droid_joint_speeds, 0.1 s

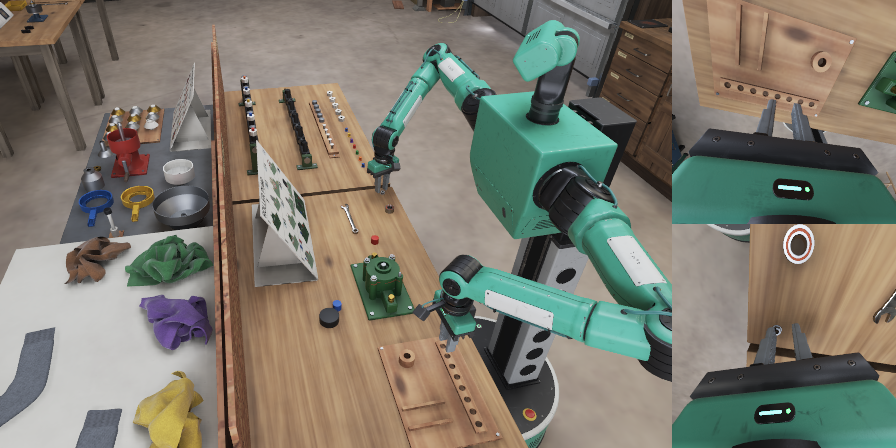R joints 55 96 -90 132 67 -62 -69, 312 -450 35, 0 0 -100, 94 35 0, 24. L joints 112 78 -122 132 -94 79 -124, 402 356 158, -1 0 -100, 5 -100 0, 24. Torso joints 691. Base. Camera 818 1016 1083, -17 -76 -62, -98 22 1

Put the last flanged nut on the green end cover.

[-0.02, 0.02, 0.01, -0.06, 0.04, 0.01, -0.27, 0.78, 0.00, 0.00, 0.00, -0.01, 0.00, 0.00, 0.00, 0.78, 0.000, 0.000, 0.000, 0.00]
